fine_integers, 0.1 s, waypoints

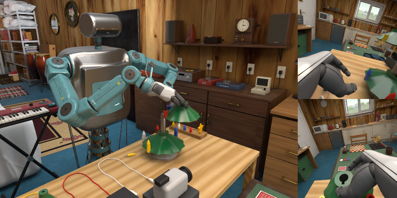R 645 -14 1080, 24 74 -63, 95 -30 0, 28, tips 15 16 124, 15 73 125, 6 45 63. L 477 167 932, 31 -76 -57, -93 -38 0, 12, tips 15 -27 124, 15 -66 125, 6 -43 74. Base. Camera 1116 -676 1345, -67 68 -29, 72 70 -2
64504,-1435,108017,-19824,-14502,-9451,2826,1464,1576,12441,1490,7304,12522,602,4501,6294,47676,16746,93208,19948,-13445,10423,1224,1506,-2731,12409,1496,-6601,12495,647,-4308,7368,0,0,0

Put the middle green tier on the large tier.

56235,-1643,108817,-19893,-14339,-9443,1323,1756,4475,11741,1896,4402,11612,602,4481,6336,47665,16676,93223,20007,-13452,10414,1263,1522,-2761,12412,1530,-6529,12488,626,-4324,7370,-10,21,0
